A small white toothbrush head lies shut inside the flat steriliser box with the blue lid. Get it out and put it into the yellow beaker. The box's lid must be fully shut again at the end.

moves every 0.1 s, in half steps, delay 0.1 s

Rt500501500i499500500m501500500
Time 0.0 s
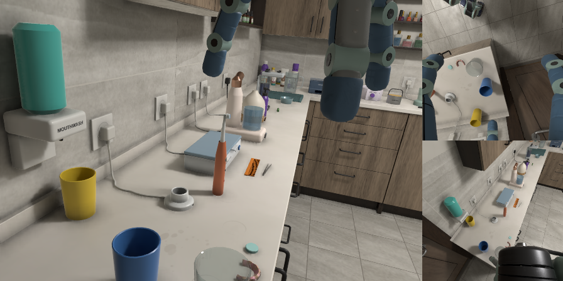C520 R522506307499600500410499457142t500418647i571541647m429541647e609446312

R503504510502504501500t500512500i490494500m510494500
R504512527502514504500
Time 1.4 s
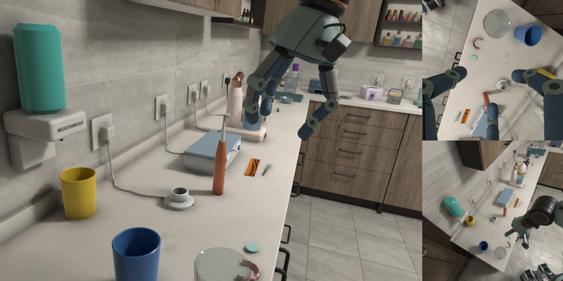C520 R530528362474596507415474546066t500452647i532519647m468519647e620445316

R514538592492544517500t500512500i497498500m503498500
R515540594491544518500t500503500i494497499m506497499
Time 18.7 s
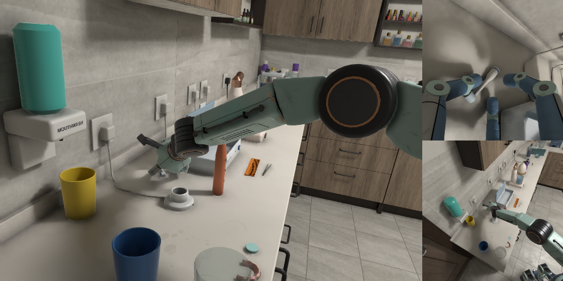C520 R479593455467560573567460563036t500474647i522513646m477513646e561521360

R484504523498498499500t500501500i499499500m501499500
R487502523497496500500t500503499i496497499m504497499
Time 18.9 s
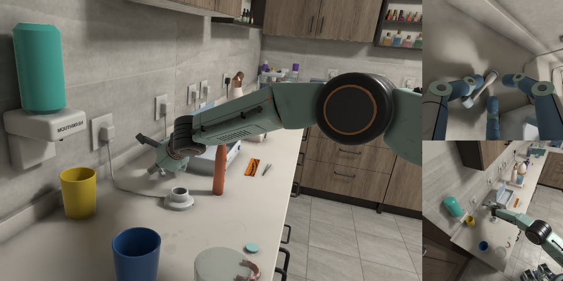C520 R477594456467561572566460563030t500477647i520512646m480512646e561524360

R491504518i498499499m502499499
R494506511500498500500t500504499i496498499m504498499
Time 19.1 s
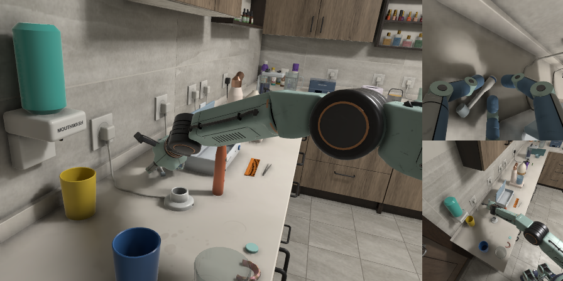C520 R476594459466561571565461565029t500478646i519511646m480511646e561529361

Rt500499501i501501501m500500501
hold
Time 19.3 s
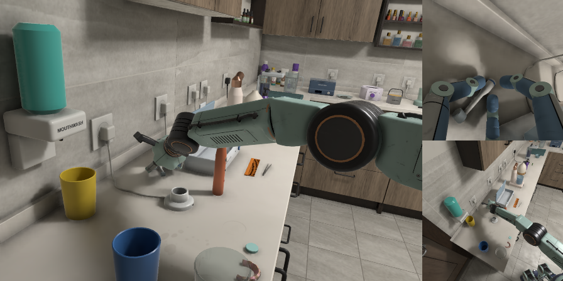C520 R475595460466562571565461565023t500481646i517510646m483510646e560534361

hold
hold
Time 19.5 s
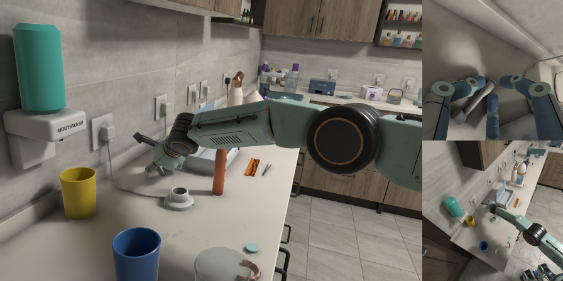C520 R475595460466562571565461565026t500479647i518510647m482510647e560534361

R500504503
R500506503
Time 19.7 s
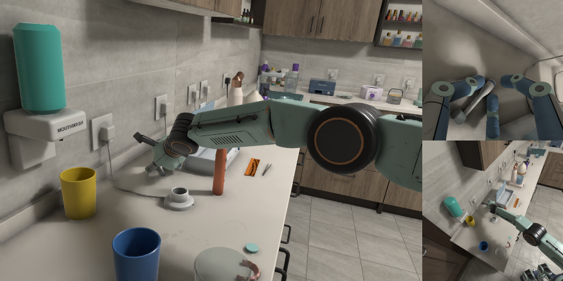C520 R475595460466561571565461565027t500479647i519511647m482511647e560534361

hold
hold
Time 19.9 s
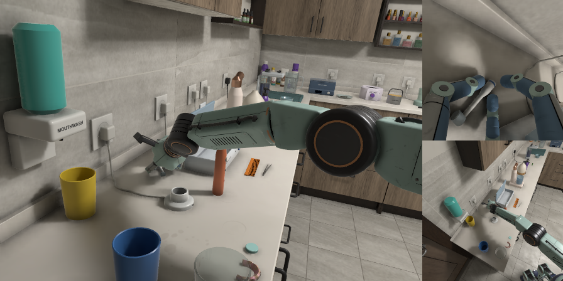C520 R475595460466561571565461565027t500479647i519511647m482511647e560535361

R502506501t500505500i495497500m505497500
R502508501
Rt500505500i495497500m505497500
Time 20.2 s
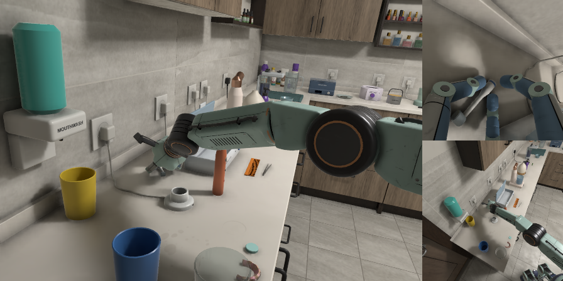C520 R475595461466561571565461565022t500482646i517510647m484509647e561535361

Rt500504500i495497499m505497499
Rt500499500i495497499m501499499
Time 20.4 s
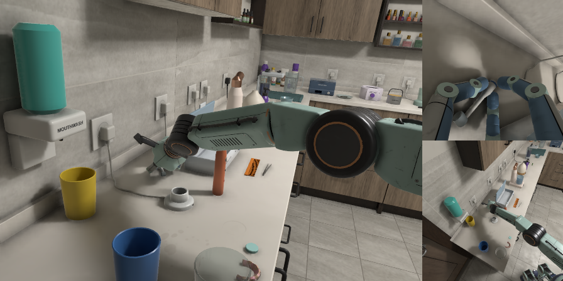C520 R475595461466561571565461565016t500485646i514508647m486509647e561535361

R500504500i495497500m500499499
hold
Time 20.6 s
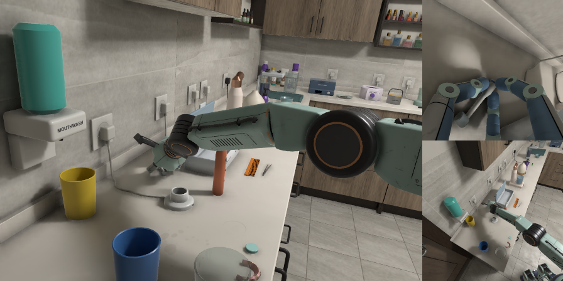C520 R475595461466561571565461565013t500485646i511506646m486509647e561535361

Ri496498500
R500500500i495497500
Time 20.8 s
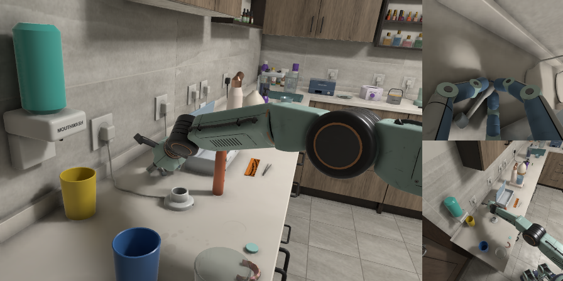C520 R475596461466561571565461565012t500485646i508505647m486509647e560536361

R500496500
R500490500t500501500i497499498m504497498
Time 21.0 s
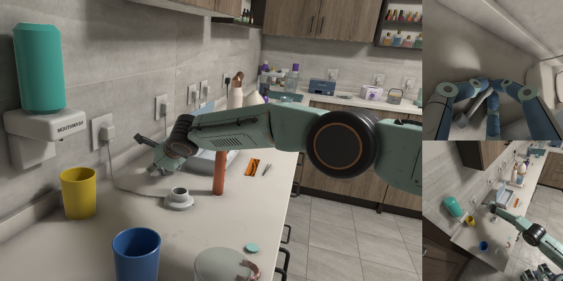C520 R475595461466561571565461565011t500484646i506504647m486509647e561536361

R500482500t500503499i497499497m505497498
R500470500t500504499i498499498m505497498
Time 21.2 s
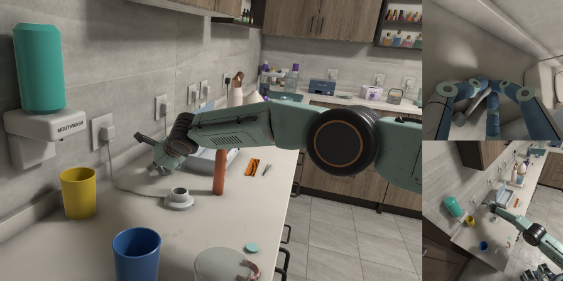C520 R475594461466561571565461565008t500484646i504503646m487508646e561535361

R500462500
R501458498m502497499
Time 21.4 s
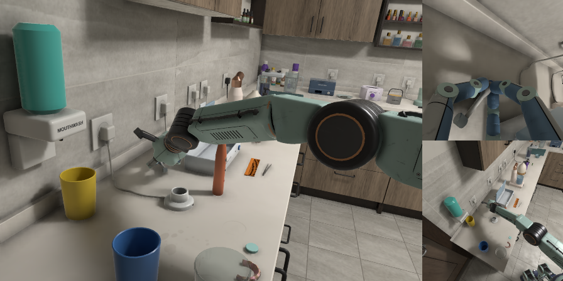C520 R475590461466561571565461565006t500485646i503502645m489508646e561532361

R501460498
R500470500
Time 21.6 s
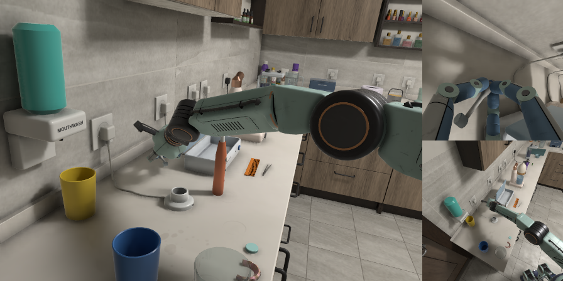C520 R475586461466561571565461565006t500485646i503502645m489508646e561528361

R500482500
hold
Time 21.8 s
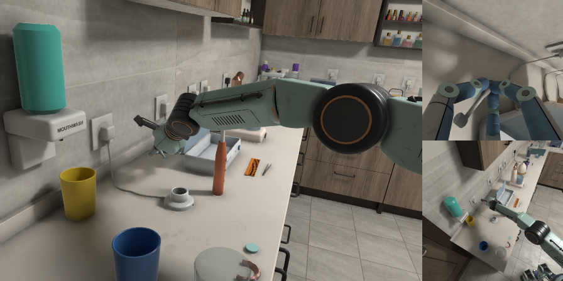C520 R475583461466561571565461565006t500485646i503502645m488508646e561526361

R500498500
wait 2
R495482483
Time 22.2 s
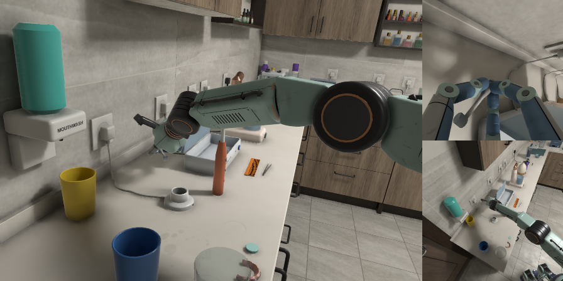C520 R475583461466561571565461565006t500485646i503502645m488508646e561525361

R493466464495500503500
R487462446483502515500
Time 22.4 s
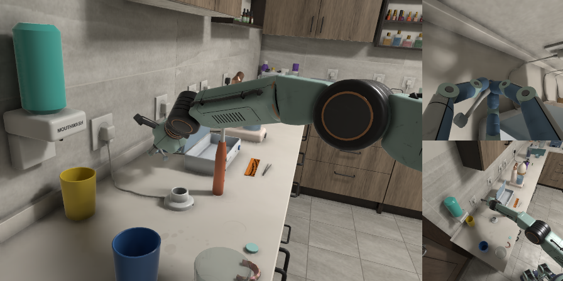C520 R474580458465562571565461565006t500485646i503502645m488508646e561518359

R481468437470506525500
R480476438462508529500
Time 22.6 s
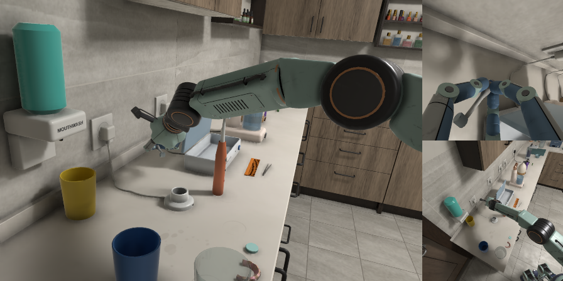C520 R473577453463563568567468567006t500485646i503502645m488508646e562514358

R480484441458508530500
R481486444458508530500
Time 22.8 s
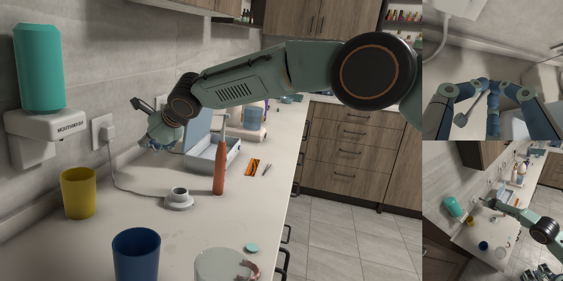C520 R471574446458568560572485568006t500485646i503502645m488508646e563508357

R481486444458508530500
R479486443456508529500
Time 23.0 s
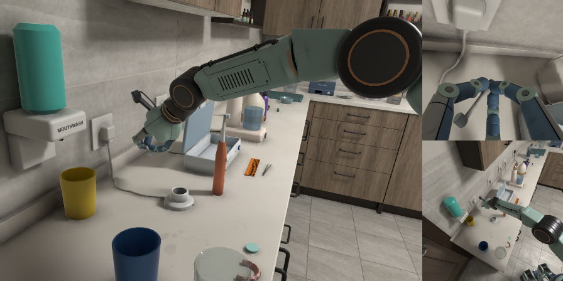C520 R468573440452571551575503566006t500485646i503502645m488508646e565503356

R479486445456508526500
R479486445455508525500
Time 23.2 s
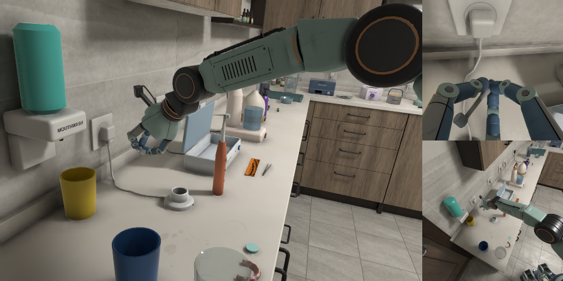C520 R466571433445573541576522561006t500485646i503502645m488508646e566500356

R479486445453508524500
R479486445453506524500
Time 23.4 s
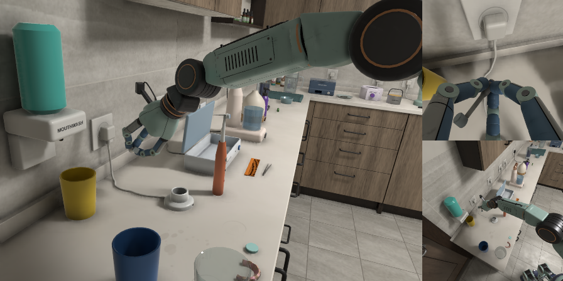C520 R464569427440573531575539553006t500485646i503502645m488508646e567498356

R478486447453506524500
R478486447453508521500
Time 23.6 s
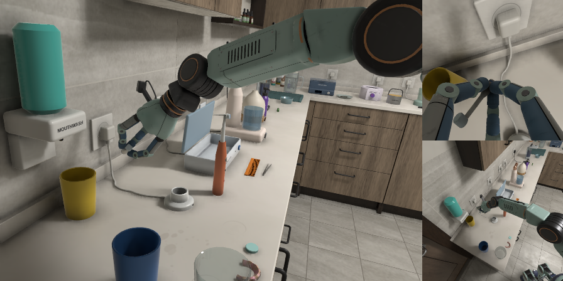C520 R461567419432572517571558540006t500485646i503502645m488508646e568496356

R481486447454508520500
R482488452459506516500
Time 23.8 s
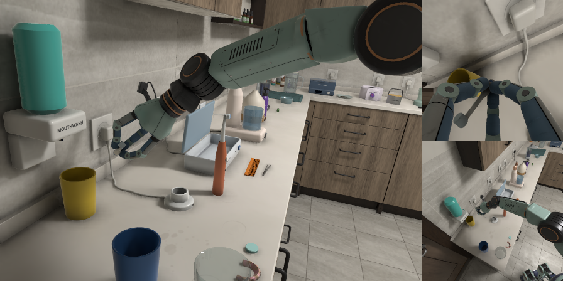C520 R459566415429569510569566529006t500485646i503502645m488508646e568496356

R485490460464504513500t500503499m502496499
R490494471474502510500
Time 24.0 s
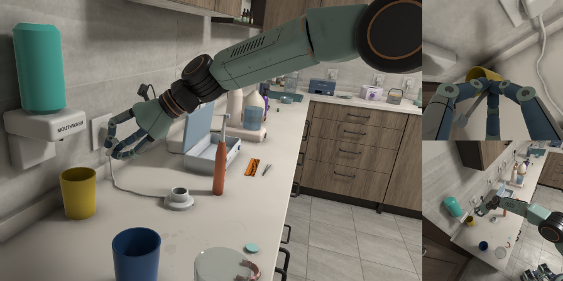C520 R457565409425566501565574517006t500485646i503502645m488508646e568496356

R492496484485500506500
R496498492493500502500
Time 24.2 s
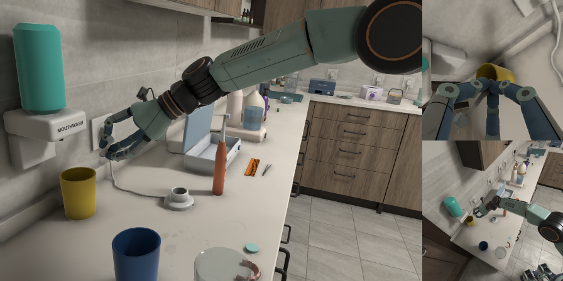C520 R455564405422562495562578507006t500485646i503502645m488507646e568496356

R500500497497500500500
hold
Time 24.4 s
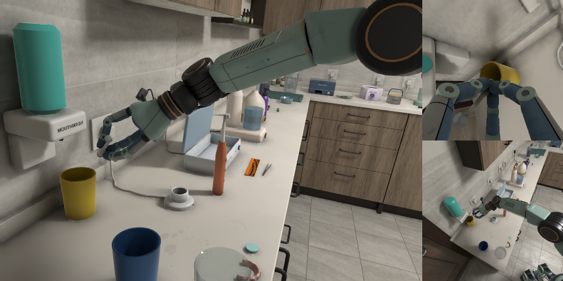C520 R455564404422562494561579505006t500485646i503502645m488507647e568496356

hold
R481508498
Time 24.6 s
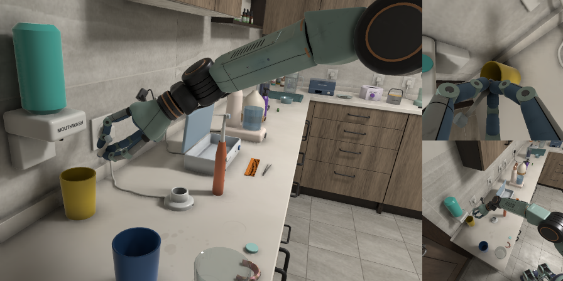C520 R455564404422562493561579505006t500485646i503502645m488507647e568496356

R462516496
R454520494
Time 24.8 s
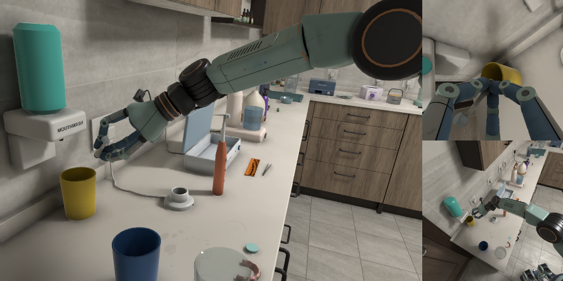C520 R453565404422562493562579505006t500485646i503502645m488507647e567498356

R454520494
R465520495
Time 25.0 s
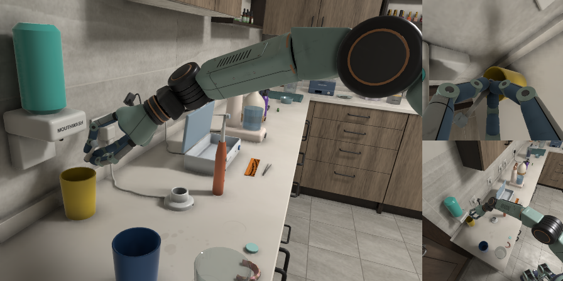C520 R447567403422562493562578505006t500485646i503502645m488507647e564504356

R474522497
R483520499
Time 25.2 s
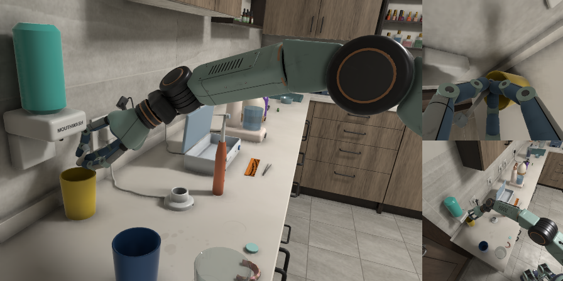C520 R444569403422562493562579505006t500485646i503502645m488507647e561510356

R490518500
R494510501
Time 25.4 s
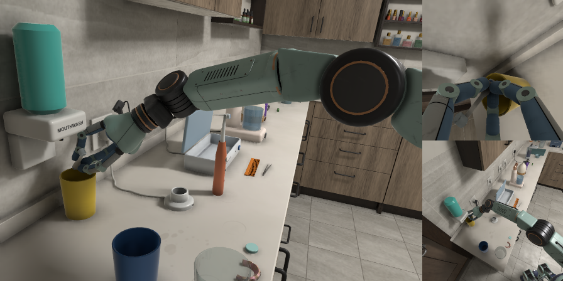C520 R442571402422562493562579505006t500485646i503502645m488507647e560514356

hold
R500500500
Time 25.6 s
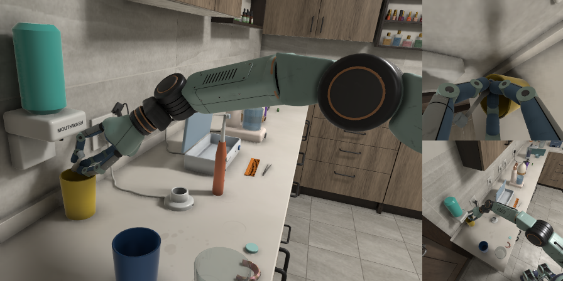C520 R442572403422562493561579505006t500485646i503502645m488507647e559516356

hold
R500500500498502499500
R501498498491508495500
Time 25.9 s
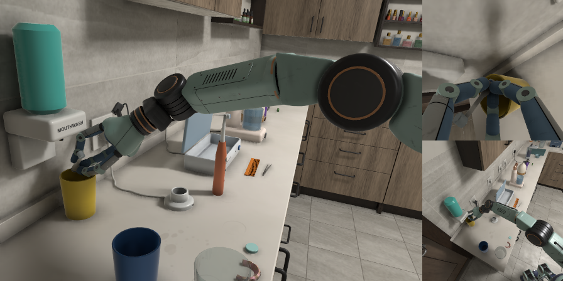C520 R442572402422562493561579505006t500485646i503502645m488507647e559516356

R504498495482516491500
R505498494478520485500
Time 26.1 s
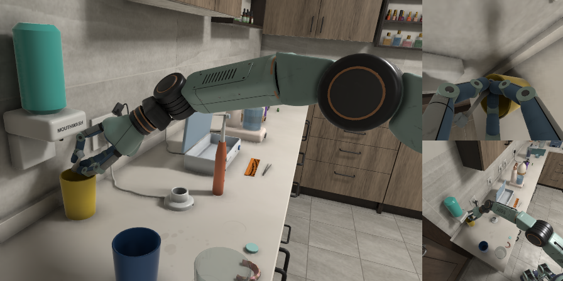C520 R442572402422563493563578501006t500485646i503502645m488507647e559516356

R505498494478520485500
R504498495482518488500
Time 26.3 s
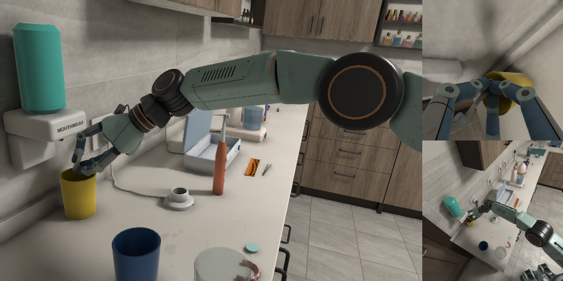C520 R442572402425566494566574490006t500485646i503502645m488507647e559516355

R502498497486514489500
R502498497492508494500
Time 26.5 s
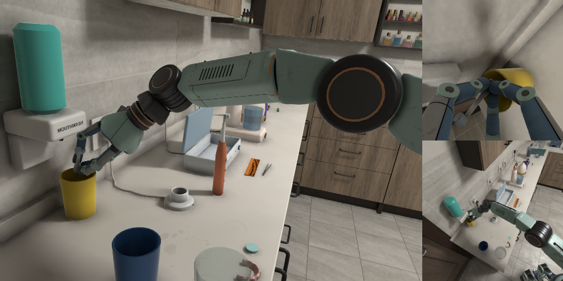C520 R443572401428569494568570480006t500485646i503502645m488507647e558516355

hold
hold
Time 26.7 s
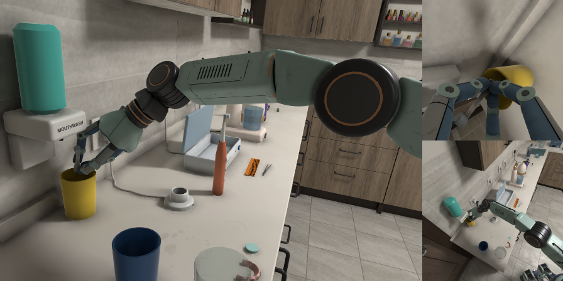C520 R443572401429571494570567475006t500485646i503502645m488507647e558517354

hold
Rt500502499
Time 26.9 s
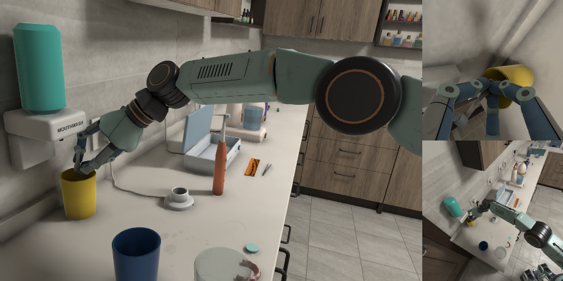C520 R443572401429571494569567475006t500485646i503502645m488507647e558517354

R502496501t500501500m501499500
R507486501t500499500i501501500m499501500
R512476502t500497500i503502500m497502500
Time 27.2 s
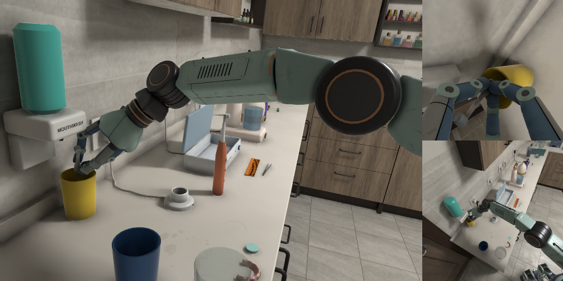C520 R443571401429571494569567475006t500485647i503502645m488507647e558516354

R514474501t500495500i505503501m495502500
R516482500t500487500i518510502m488506500
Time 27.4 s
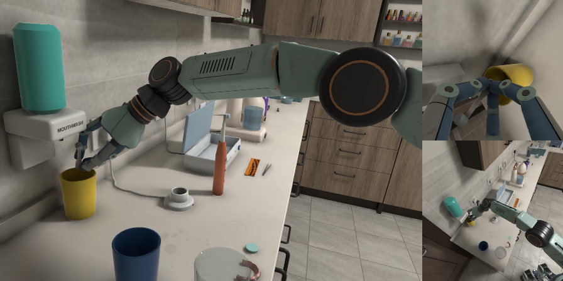C520 R445569401429571494569567475008t500484647i504503644m487508647e559513354

R510490500t500491500m491505500
Ri514508501m494503500
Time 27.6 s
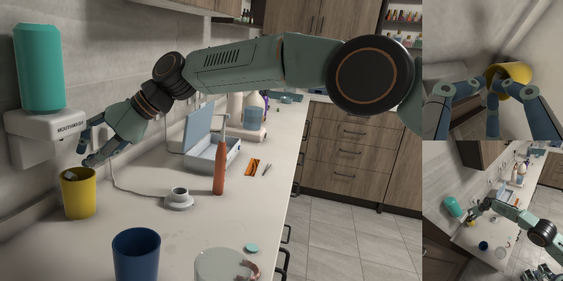C520 R446567401429571494569567475019t500479647i509506645m483510647e560509354

hold
hold
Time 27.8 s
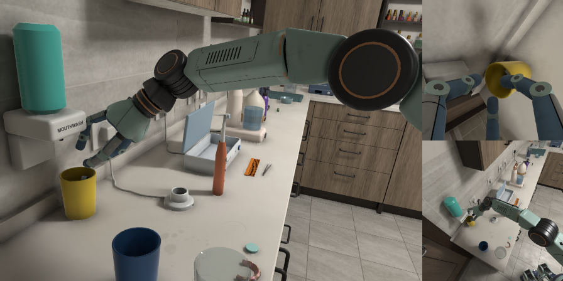C520 R447566401429571494569567475035t500473647i520512646m477513647e561508354

hold
hold
